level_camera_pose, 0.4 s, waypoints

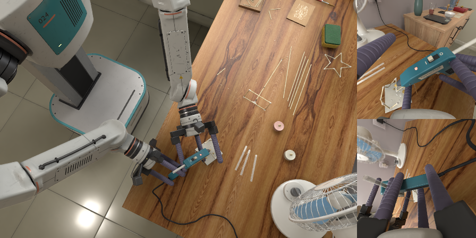R 2 882 80, 80 41 -43, -57 31 -76, 55. L 84 856 116, 27 27 -93, -89 -29 -34, 116. Camera 977, 1 96 29, 100 -1 0
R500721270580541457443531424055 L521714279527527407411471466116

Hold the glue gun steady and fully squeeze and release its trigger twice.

R501721271580542458443531424046 L522715279527526407411470466116
